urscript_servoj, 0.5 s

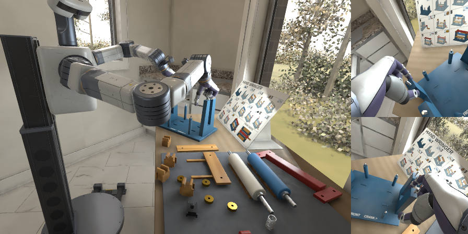R joints 74 63 -60 102 81 -67 28, 587 -272 1025, -4 23 -97, 97 23 2, 45, tips 16 6 123, 18 88 126, 8 42 57, -10 43 56, -22 42 51. L joints 106 20 -100 101 66 -76 103, 573 -20 1022, 3 -22 -98, -98 -22 2, 17, tips 17 -18 125, 17 -57 122, 6 -45 63, -10 -43 56, -22 -42 51. Torso joints 657. Base. Camera 67 -965 1258, 45 82 -35, 89 -46 4
servoj([1.2848, 1.0931, -1.0447, 1.7721, 1.4146, -1.1692, 0.4828]) # right
rq_move(136) # right
set_thumb([0.016, 0.006, 0.123]) # right
set_index([0.018, 0.088, 0.126]) # right
set_middle([0.008, 0.042, 0.057]) # right
set_ring([-0.010, 0.043, 0.056]) # right
set_little([-0.022, 0.042, 0.051]) # right
servoj([1.8450, 0.3527, -1.7382, 1.7699, 1.1517, -1.3189, 1.8056]) # left
rq_move(209) # left
set_thumb([0.017, -0.018, 0.125]) # left
set_index([0.017, -0.057, 0.122]) # left
set_middle([0.006, -0.045, 0.063]) # left
set_ring([-0.010, -0.043, 0.056]) # left
set_little([-0.022, -0.042, 0.051]) # left
set_torso([0.657])
set_base([0.000, 0.000, 0.0000])

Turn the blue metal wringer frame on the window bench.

servoj([1.2878, 1.0836, -1.0493, 1.7667, 1.4115, -1.1779, 0.4802]) # right
rq_move(148) # right
set_thumb([0.016, 0.005, 0.123]) # right
set_index([0.025, 0.079, 0.124]) # right
set_middle([0.008, 0.043, 0.058]) # right
servoj([1.8433, 0.3571, -1.7395, 1.7645, 1.1504, -1.3158, 1.7996]) # left
rq_move(219) # left
set_thumb([0.013, -0.025, 0.125]) # left
set_index([0.018, -0.071, 0.121]) # left
set_little([-0.022, -0.042, 0.050]) # left
set_base([0.000, 0.000, 0.0002])
